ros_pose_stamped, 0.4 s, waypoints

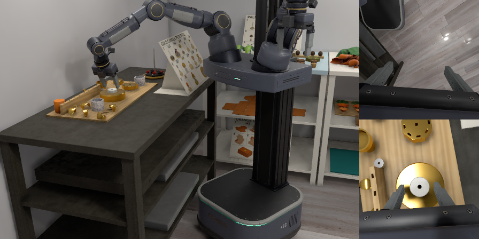R 565 -407 79, -35 -20 -91, -50 87 0, 62. L 311 440 328, 0 0 -100, 9 100 0, 110. Base. Camera 1411 1241 581, -57 -74 -35, -79 61 -3
right_pose: {position: {x: 0.5654, y: -0.4072, z: 0.0787}, orientation: {x: 0.252, y: -0.945, z: 0.054, w: 0.202}}
right_gripper: {position: 0.0616}
left_pose: {position: {x: 0.3109, y: 0.4397, z: 0.3281}, orientation: {x: -0.046, y: -0.999, z: 0.001, w: 0.002}}
left_gripper: {position: 0.1100}
base: {forward: 0.0000, left: 0.0000, turn_left: 0.000}

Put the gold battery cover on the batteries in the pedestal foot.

right_pose: {position: {x: 0.5663, y: -0.4076, z: 0.0595}, orientation: {x: 0.250, y: -0.946, z: 0.054, w: 0.200}}
right_gripper: {position: 0.0625}
left_pose: {position: {x: 0.3109, y: 0.4395, z: 0.3281}, orientation: {x: -0.046, y: -0.999, z: 0.001, w: 0.002}}
base: {forward: 0.0002, left: 0.0001, turn_left: 0.001}
